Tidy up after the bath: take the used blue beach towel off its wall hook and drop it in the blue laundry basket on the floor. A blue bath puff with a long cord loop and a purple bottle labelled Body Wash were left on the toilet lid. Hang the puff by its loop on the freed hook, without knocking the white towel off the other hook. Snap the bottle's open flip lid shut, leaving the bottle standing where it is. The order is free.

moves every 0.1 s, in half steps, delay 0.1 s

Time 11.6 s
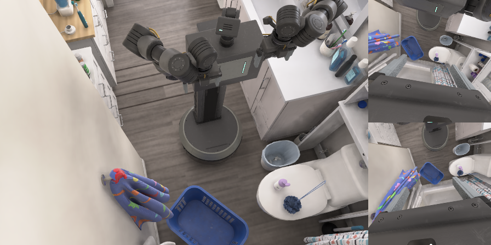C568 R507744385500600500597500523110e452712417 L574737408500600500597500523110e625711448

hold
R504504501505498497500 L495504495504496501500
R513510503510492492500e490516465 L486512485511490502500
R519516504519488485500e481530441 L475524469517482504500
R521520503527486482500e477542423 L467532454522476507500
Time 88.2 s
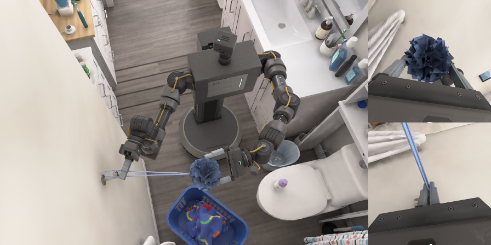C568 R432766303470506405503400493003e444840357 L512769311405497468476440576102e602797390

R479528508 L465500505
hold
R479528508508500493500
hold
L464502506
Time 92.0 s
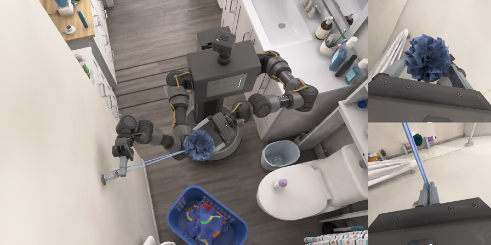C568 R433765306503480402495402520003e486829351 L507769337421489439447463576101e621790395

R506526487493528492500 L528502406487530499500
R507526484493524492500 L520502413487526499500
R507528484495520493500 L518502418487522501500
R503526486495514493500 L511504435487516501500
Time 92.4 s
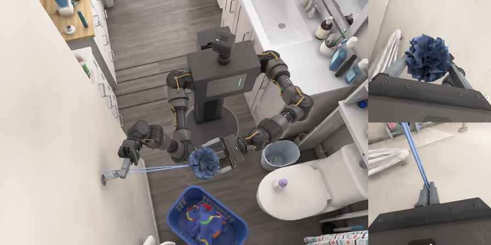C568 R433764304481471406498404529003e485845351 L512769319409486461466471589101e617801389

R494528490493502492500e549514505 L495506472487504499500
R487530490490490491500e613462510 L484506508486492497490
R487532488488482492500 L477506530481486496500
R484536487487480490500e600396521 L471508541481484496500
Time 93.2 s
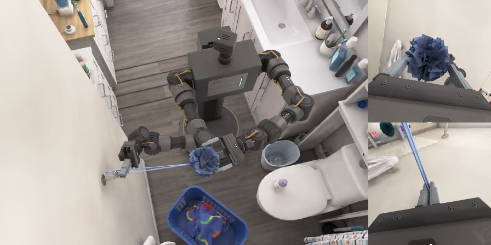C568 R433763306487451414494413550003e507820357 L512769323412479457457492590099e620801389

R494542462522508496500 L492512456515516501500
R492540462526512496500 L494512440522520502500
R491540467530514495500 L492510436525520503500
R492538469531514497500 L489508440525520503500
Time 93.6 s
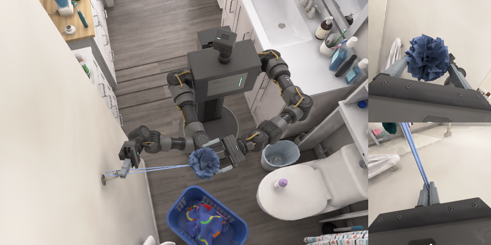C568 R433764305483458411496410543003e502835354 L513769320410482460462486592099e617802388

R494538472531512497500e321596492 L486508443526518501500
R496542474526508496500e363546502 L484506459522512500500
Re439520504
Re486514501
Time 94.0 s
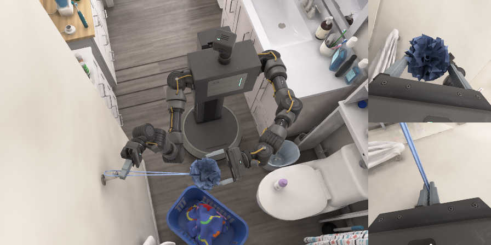C568 R432764304472471408502405530003e471853352 L513770310406486469474472592099e606803387

R499540477 L485506489
hold
hold
R501526485509496495500 L489500498
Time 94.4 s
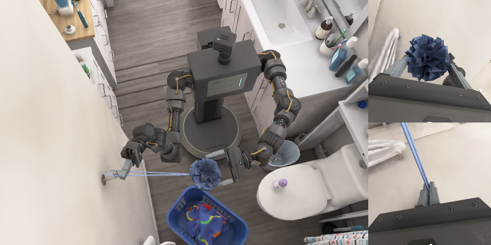C568 R432764304472472408502404529003e470853352 L513770310406486469474471592099e605803387

R501514491507496497500 L491494504504502500514
R501502497510498498500 L494490507511502500500
R501494502517498500500 L494488507518504502500
R498494501526500501500 L497490503526502501500
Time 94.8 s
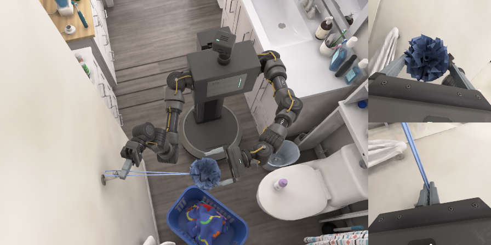C568 R432764304472475407502403526003e464852353 L513768311406487468474468591110e607802388

R499498498530500501500 L496494500532502500500
R499504498535502501500 L492496497535502501500
R500506500534500500500 L487498494533502502500
R497508499532500500500 L482500492530502501500
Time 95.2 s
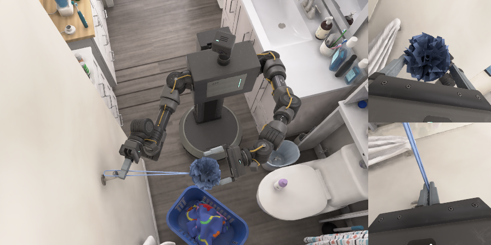C568 R432764303472493404502400506003e445842356 L512767311406493468475450583110e604798389

R497506499528500500500 L481500490526500501500
R500504500519500499500 L482500492520500501500
R504502500513498499500 L481500496513502499500
L485500499
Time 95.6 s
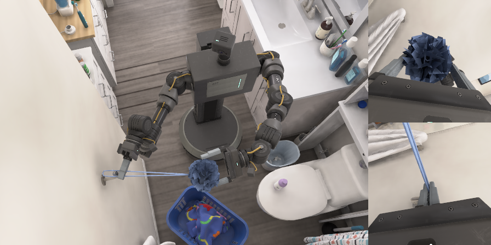C568 R431765303470511405502401487003e439833359 L509767309406499467475435572110e594795391

R509502501504496499500 L486502503501502502460
L489502504499502503460
L491500505499504503460
L490498506499504503460
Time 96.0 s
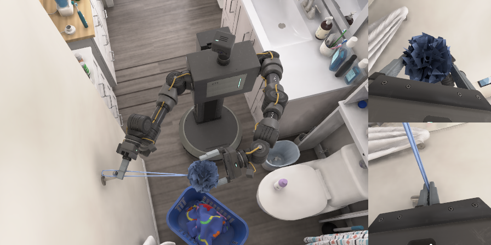C568 R430765303469514406502401484003e439832359 L508767308406501466474433569105e590794392

L486500508497504503490
L486500508497504503490
L488500507499504503490
L490500506
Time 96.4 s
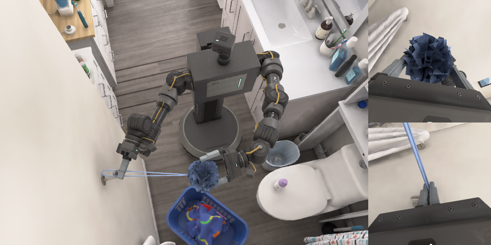C568 R430765303469514406502401485003e439832359 L508767308406501466474433570104e590794392

hold
hold
hold
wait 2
R511504500 L495506510
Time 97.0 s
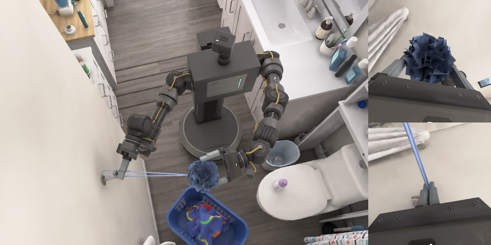C568 R430765303469514406502401484003e439832359 L508766308406501466474433569104e590794392

R509508501 L502512516499502503500
R509516501504496499500
R507520502506498498500 L497506510
R497524508507498495500 L480500510496506501500
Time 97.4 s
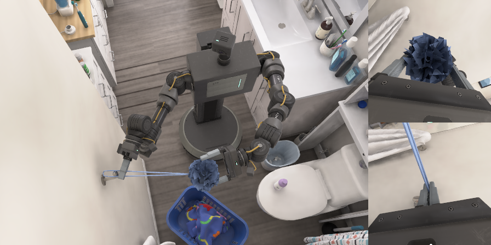C568 R431766303471514405503401484003e440833358 L509768310406501465473432569104e597795391

R485530512508496493500 L463500516
R486528514506488493500 L458498536496498501500
R486528514503480492500 L455498556494492500500e553518492
R486526514502476493500 L453498572491486499500e557522491
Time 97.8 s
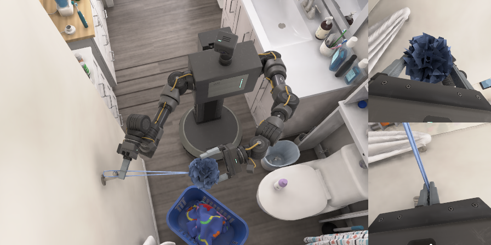C568 R431766304475514404503401485003e440834358 L509769313408501461470433568104e599795390

R484524515500472494500 L446498581491484499500
R480522514497470493500 L440500590489480500500
R478522515495468493500 L432500595489478500500
R475520514495470493500 L430500590489480498500
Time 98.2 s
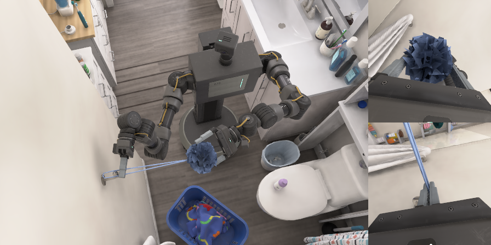C568 R432766305495509401505401491003e452834354 L506769328418500443456436564104e611796390

R482520514498480494500 L449498561491488499500
R490518513 L472498528494500500500
R501516514506500498500 L497498508496506501500
R513514516 L516494502496506501500
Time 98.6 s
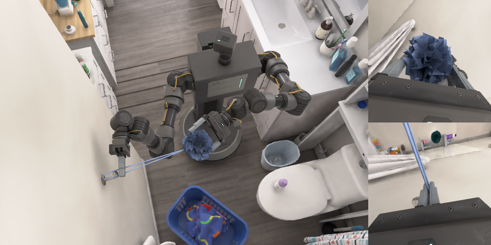C568 R432766306508506400505400495003e460829353 L503769338425499434448439560104e612792393

R514516514505510496500 L529492476494514502500
R517516511503522497500 L542490443492524501500
R519518505503528497500 L547490417491530504500
R520520503502528495500 L545490412491532504500
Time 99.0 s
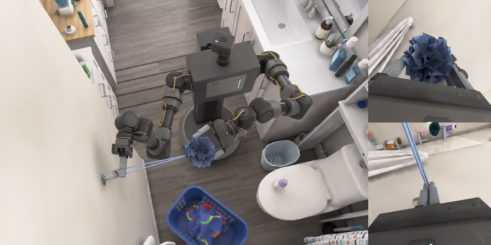C568 R433766305496504400503400495003e458833353 L506769329418498443455441567104e616796391

R515522501503526497500 L533492414491530504500
R512522498503522497500 L523492420491526504500e441500493
R506526500503516497500 L513494439493520503500e431488499
R496528501505508496500 L493494471494512500500
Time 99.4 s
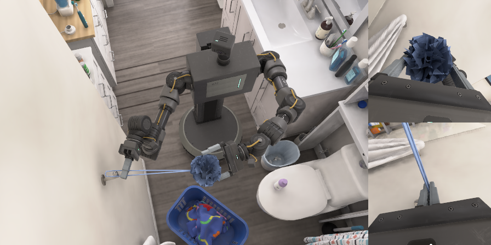C568 R433766304475501403502400498003e446839356 L511769312407495463472443577104e610800388

R482530505506502493500 L468498495497504499500
R470532505 L445500507497504497500
R462532506503496492500 L431504520497502497500
R461530509502488493500 L426504542496494495500e511508496
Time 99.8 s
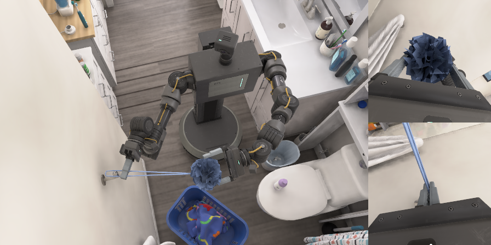C568 R433766304473501404502400499003e444841357 L511768310406495465474444579104e600799389

R461530509500480494500 L424506564494488496500e537518490
R459528510497474493500 L420502581492486497500
R454526509496472491500 L415504591493486498500
R452526508496472491500 L408504594493484498500
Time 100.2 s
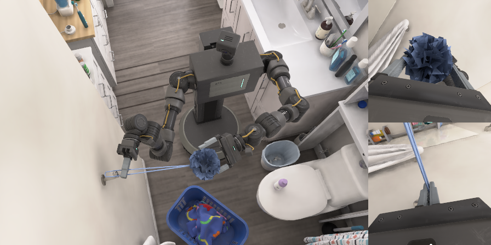C568 R433766305488497401502400503003e456840353 L509769322414495449459447574104e609800388

R449526507495472491500 L403506593492484497500
R457524506497478493500 L419506572493490498500
R472522505500490494500 L449504539496498500500
R490520506502498495500 L482502514497506503500
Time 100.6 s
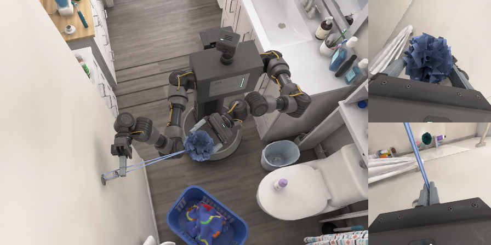C568 R433765306508493401500400507003e469830351 L503769338426494433444451566104e610795391

R505518509505500496500 L507498506497508503500
R512518508505506496500 L522492485497514503500
R514518503502518495500 L534490455494524502500
R515520501500526496500 L544492425493532503500
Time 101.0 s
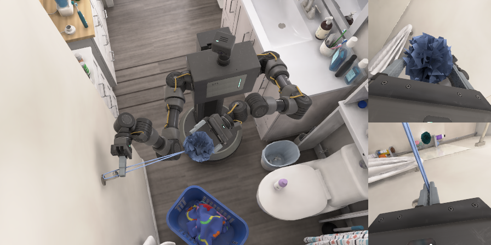C568 R433765306505492400500400508003e469831351 L504769335423495436446451569104e615796390

R518522495500528496500 L543494412491534505500
R515524494500526496500 L536494411491532505500
R512524491503522497500 L525496415493530503500
R509528490503520497500 L519496426493524503500e434492496
